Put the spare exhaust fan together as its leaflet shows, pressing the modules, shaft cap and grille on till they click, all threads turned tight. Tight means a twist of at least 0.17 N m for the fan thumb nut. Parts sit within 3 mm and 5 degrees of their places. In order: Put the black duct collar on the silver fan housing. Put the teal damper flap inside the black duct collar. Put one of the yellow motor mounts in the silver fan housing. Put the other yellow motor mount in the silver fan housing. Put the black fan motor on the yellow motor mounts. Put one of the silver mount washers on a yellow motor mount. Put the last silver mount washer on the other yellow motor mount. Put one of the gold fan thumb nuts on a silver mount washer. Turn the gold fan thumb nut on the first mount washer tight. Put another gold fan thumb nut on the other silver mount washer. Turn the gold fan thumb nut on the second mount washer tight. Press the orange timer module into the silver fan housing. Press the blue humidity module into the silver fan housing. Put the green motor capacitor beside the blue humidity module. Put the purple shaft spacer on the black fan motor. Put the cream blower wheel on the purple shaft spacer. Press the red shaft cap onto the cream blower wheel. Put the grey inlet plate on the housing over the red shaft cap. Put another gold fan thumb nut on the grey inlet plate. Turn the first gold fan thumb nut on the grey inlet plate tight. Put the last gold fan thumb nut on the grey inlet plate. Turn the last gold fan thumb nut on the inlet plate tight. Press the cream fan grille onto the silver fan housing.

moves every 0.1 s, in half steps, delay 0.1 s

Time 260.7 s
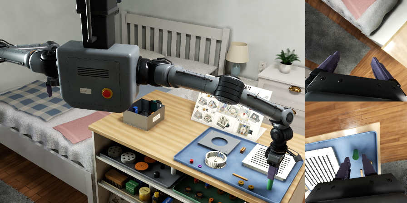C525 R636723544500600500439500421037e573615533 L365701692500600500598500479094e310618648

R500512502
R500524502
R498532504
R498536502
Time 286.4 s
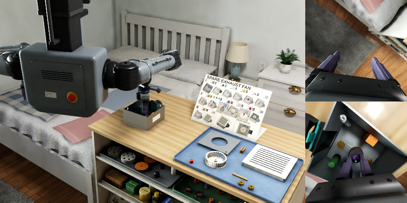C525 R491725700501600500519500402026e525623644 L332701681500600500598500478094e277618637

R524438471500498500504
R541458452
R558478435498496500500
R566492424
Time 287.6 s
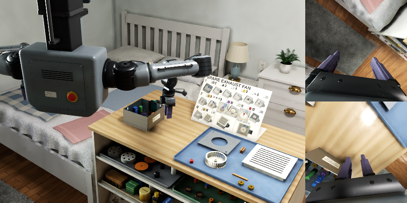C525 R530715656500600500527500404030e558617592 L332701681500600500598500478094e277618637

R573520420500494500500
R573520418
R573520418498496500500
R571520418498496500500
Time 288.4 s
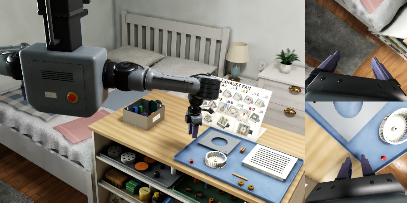C525 R561723619500600500533500406030e556625551 L332701681500600500598500478094e277618637

R573518420500494500500e479512443
R573520418
R569520422500496498500
R558514435
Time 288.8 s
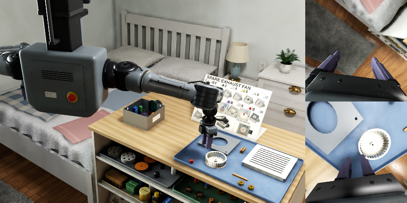C525 R575727603500600500536500407030e552626542 L332701681500600500598500478094e277618637

R541510454500498500500
R521506477500498500500
hold
hold
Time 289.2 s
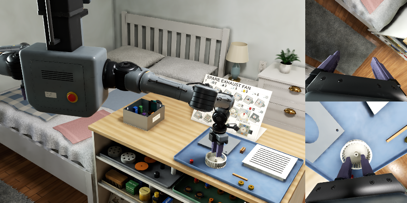C525 R584730593500600500538500408030e550626537 L332701681500600500598500478094e277618637

hold
R500506500
R500516500
R500526502
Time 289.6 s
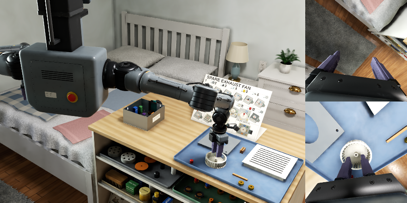C525 R584731593500600500538500408030e551626538 L332701681500600500598500478094e277618637

R500532502e505506512
R498534500e505508512
R500532500
R500524500
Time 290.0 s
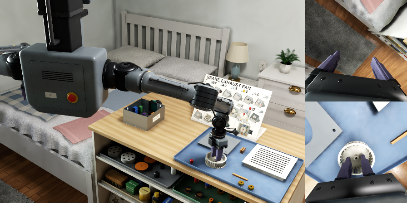C525 R584737593500600500538500408030e552627540 L332701681500600500598500478094e277618637

R500516500
R500508500
hold
hold
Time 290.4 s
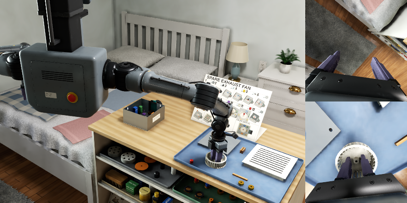C525 R584741593500600500538500408030e553627543 L332701681500600500598500478094e277618637

R500500500500500500470
hold
hold
hold
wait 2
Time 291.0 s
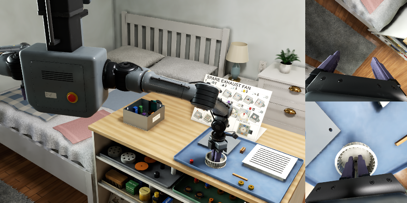C525 R584741593500600500538500408015e553627543 L332701681500600500598500478094e277618637

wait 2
R494476508
R483456519
R464458542
R442468567
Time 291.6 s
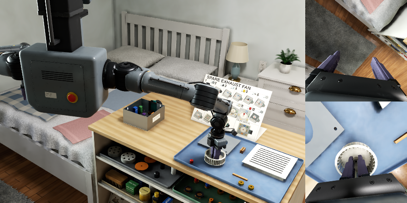C525 R582736595500600500538500408014e552626541 L332701681500600500598500478094e277618637

R431472578500498500500
R431474578
R434474576
R434474576500498502500
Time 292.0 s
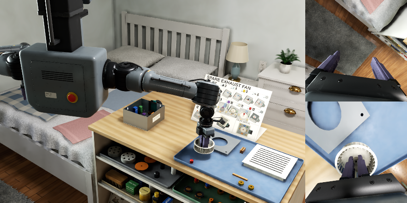C525 R567729613501600500539500408014e556625551 L332701681500600500598500478094e277618637

R432474576
R432474576
R432474576500498500500
R431474578
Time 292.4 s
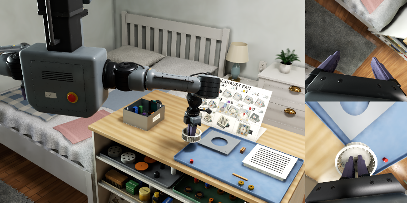C525 R554724628500600500540500408014e558623562 L332701681500600500598500478094e277618637

R431474578e505480592
R434474576e499474596 Le500494498
R433474578500498500500
R432474576
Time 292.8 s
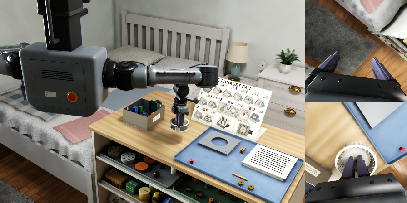C525 R539718645500600500540500409014e559619582 L332701681500600500598500478094e277617637

R432474576
R432474576
R432476576500498502500e467478590
R431480578
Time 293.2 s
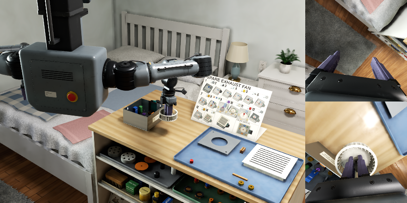C525 R524712662501600500541499409014e555616603 L332701681500600500598500478094e277618637

R431486578500498500500
R429492578
R431496578
R431500578502498500500
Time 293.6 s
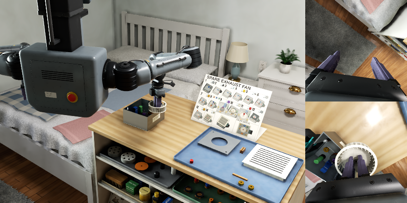C525 R509709679500600499542499409014e545613623 L332701681500600500598500478094e277618637

R436506574
R442512567
R457528548e447510547
R472544530
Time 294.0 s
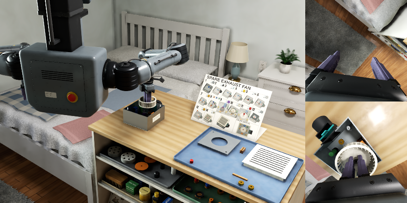C525 R495710696500600500543499410014e532615639 L332701681500600500598500478094e277618637

R489548513
R498542504
R500524500
hold
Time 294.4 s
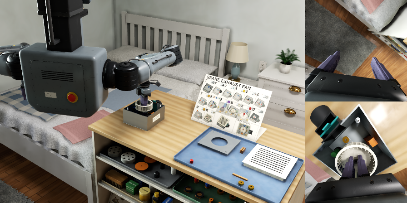C525 R491720700500600500543500410014e526619644 L332701681500600500598500478094e277618637

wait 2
R502500500
R502502500
R500506498
R500508498
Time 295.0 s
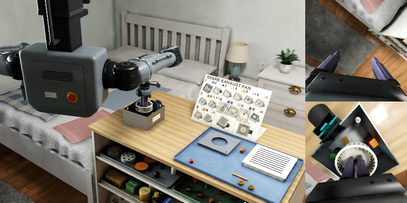C525 R491721700500600500543500410014e526620644 L332701681500600500598500478094e277618637

R500508500498498500500
R500508500
R500506500500500500500
R500506500
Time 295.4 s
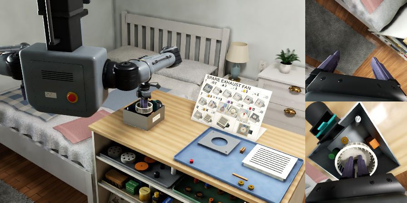C525 R491723700500600499544499410014e525621644 L332701681500600500598500478094e277618637

hold
R500504500
hold
hold
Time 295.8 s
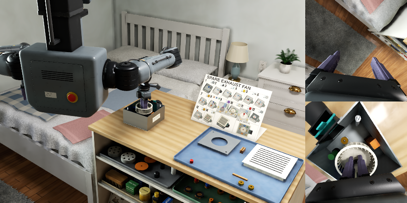C525 R491724700500600499544499410014e525621644 L332701681500600500598500478094e277618637

hold
R500506500
R500514500
R500522500
R500522500
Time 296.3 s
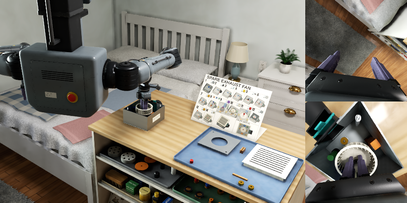C525 R491725700500600499544499410014e525622644 L332701681500600500598500478094e277618637

R500516500
R500508500
R500504500
hold
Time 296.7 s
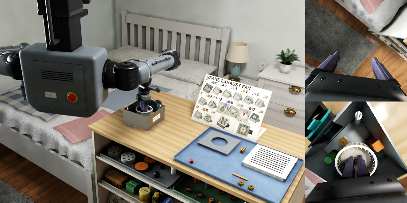C525 R491729700500600499544499410014e524625645 L332701681500600500598500478094e277618637

hold
R500502500500500500510
hold
hold
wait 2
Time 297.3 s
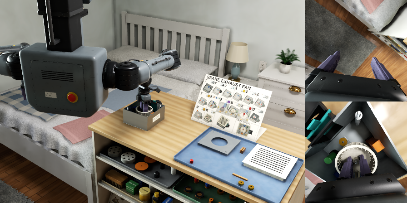C525 R491729700500600499544499410024e524625645 L332701681500600500598500478094e277618637

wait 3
R500488500
R500472500
R502450500
R502434496
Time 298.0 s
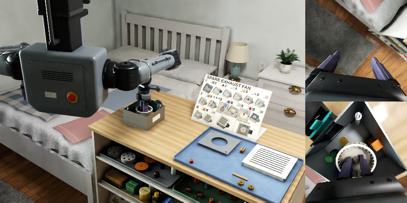C525 R491727700500600499544499410024e525623644 L332701681500600500598500478094e277618637

R509434484
R520446469500498500508
R531464448e549472457
R540480430498496500500e553478447
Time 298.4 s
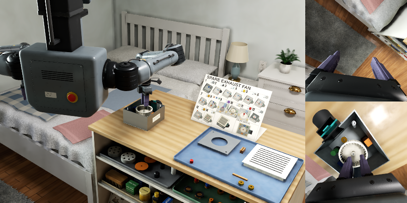C525 R493713696500600500544500410024e530616640 L332701681500600500598500478094e277618637

R547492419498496500500
R551500413500496500500
R553504413500494500500
R553510411
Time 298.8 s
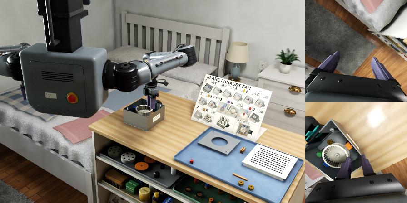C525 R503710679501600500547500412032e543613625 L332701681500600500598500478094e277619637

R551514413498496500500
R551520413500494500500
R551524415500494500500e535512410
R549526415e531512406
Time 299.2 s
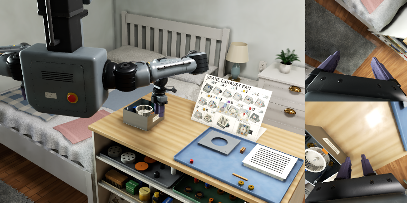C525 R515713660501600500550500414032e554616606 L332701681500600500598500478094e277619637

R551526415498496500500e523514405
R551526413498494500500
R551526415500496500500
R551526415500496500500
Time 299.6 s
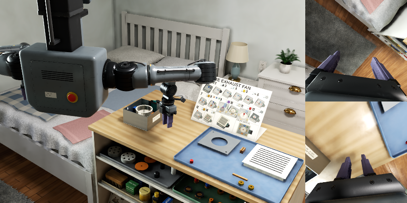C525 R525719641500600499554499416032e559619584 L332701681500600500598500478094e277618637

R551526413500496500500
R551528413500496500500
R549526415500494500500
R551526415500494500500
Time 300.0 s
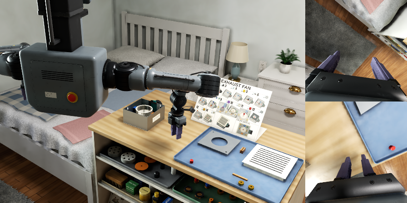C525 R538725619500600500557500418032e557624554 L332701681500600500598500478094e277618637

R553526415500496500500
R551526415500496500500
R549526417500496498500
R544526424500496498500
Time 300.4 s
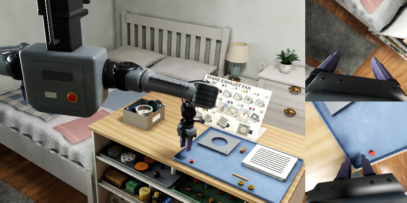C525 R549731600500600500560500420032e549624535 L332701681500600500598500478094e277618637

R527516455
R509504486
hold
hold
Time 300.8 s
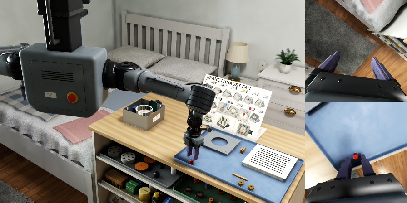C525 R553734592500600500561500421032e547623531 L332701681500600500598500478094e277618637

R498508500
R498518502
R500526502
R500530502
